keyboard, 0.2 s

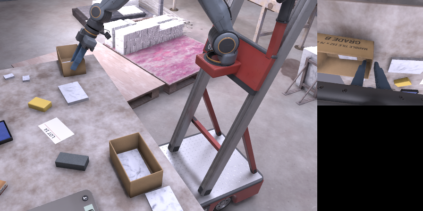R -355 675 1166, -48 85 -21, 40 0 -92, 26. Camera 729, 4 60 80, 100 -6 0

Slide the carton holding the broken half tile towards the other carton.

> x19
